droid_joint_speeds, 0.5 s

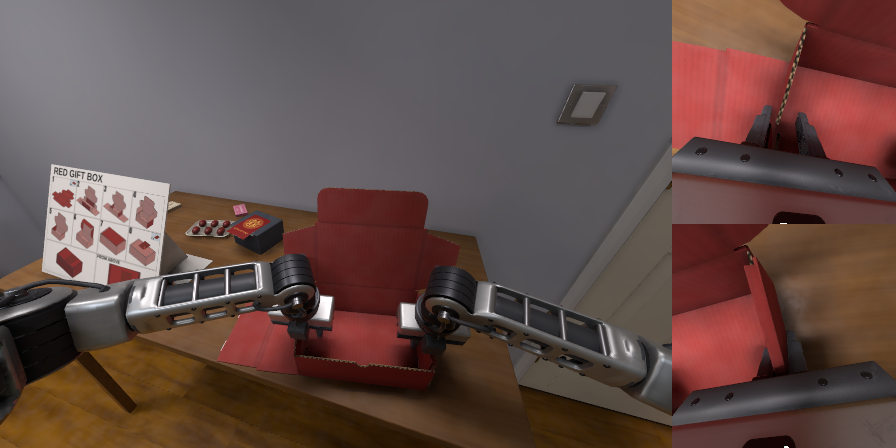R joints 47 45 -65 114 -134 90 71, 426 -184 21, 26 -5 -96, -18 -98 0, 11. L joints 68 23 -87 98 -126 80 66, 461 39 26, 28 -5 -96, -18 -98 0, 35. Torso joints 379. Base. Head -2 32. Camera 129 -3 494, 85 -3 -53, -4 -100 0

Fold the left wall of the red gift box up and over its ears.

[-0.04, -0.01, -0.04, -0.03, -0.12, -0.09, -0.01, 0.91, 0.16, 0.30, 0.27, 0.41, 0.35, 0.17, -0.03, 1.00, 0.000, 0.000, 0.000, 0.000, 0.00, 0.00]
